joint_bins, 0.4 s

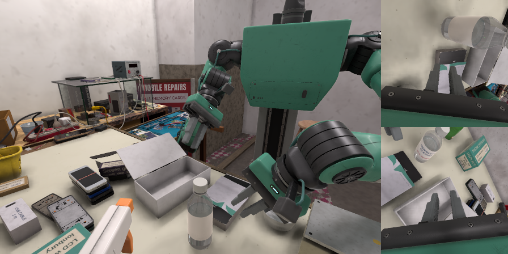R joints 16 17 -21 141 -3 -109 149, 506 -219 162, 73 -11 -67, 52 -54 66, 22. L joints 56 16 -59 84 -99 79 37, 595 -64 75, -14 -58 -80, -28 -76 59, 18. Torso joints 562. Camera 934 -33 376, -86 -38 -35, -40 92 -2

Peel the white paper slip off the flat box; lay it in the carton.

110 80 92 115 51 121 72 52 126 124 124 121 124 127 134 42 128
